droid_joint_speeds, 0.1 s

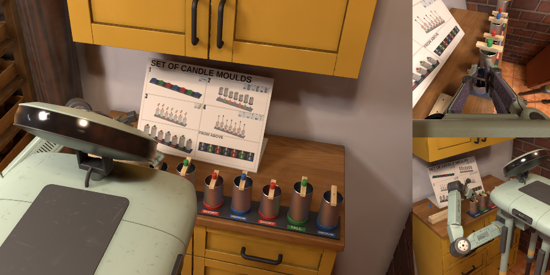R joints -94 85 51 128 39 78 30, 530 12 152, 20 -77 -60, -96 -26 1, 13. Torso joints 610. Camera -478 -339 1017, 78 16 -60, 22 -97 3

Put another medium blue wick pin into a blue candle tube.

[0.00, -0.01, 0.01, -0.01, -0.01, 0.01, 0.00, 0.81, 0.000]
